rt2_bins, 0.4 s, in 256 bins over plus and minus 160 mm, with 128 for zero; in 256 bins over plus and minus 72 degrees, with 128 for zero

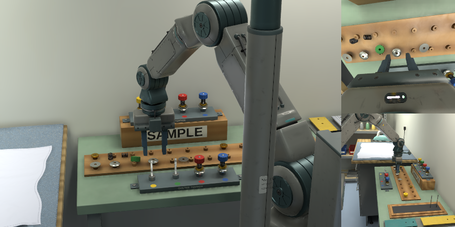R 571 200 53, 0 0 -100, -10 -100 0, 42. Base. Camera -845 466 791, 90 -20 -40, -22 -97 -2

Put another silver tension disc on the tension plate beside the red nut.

0 130 130 127 128 128 129 157 128 128 128
